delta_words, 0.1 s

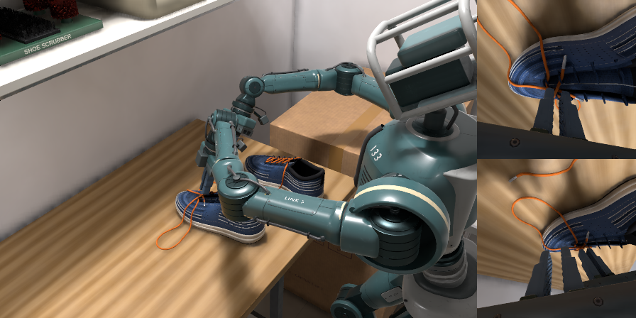R -64 774 1139, -41 80 -44, 63 -10 -77, 14. L -118 814 1020, -29 95 -12, 35 -1 -94, 9. Base. Camera 919, -2 57 82, 100 3 0

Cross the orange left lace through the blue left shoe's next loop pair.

R right 0 L left 3 up 1 near 1 cw 2 open 2 B500500500
